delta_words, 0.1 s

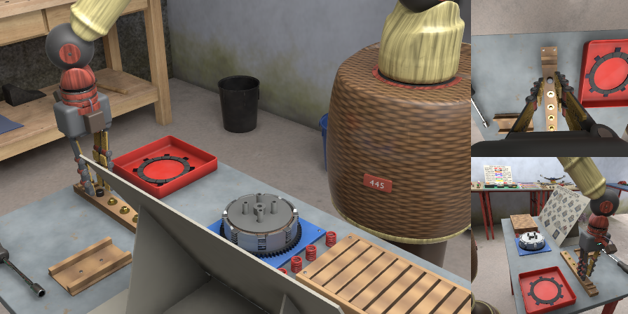R -294 572 940, 1 100 0, 70 -1 71, 23. Camera 620, -2 49 87, 100 3 0

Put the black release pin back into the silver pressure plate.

R right 1 down 6 tipaway 0
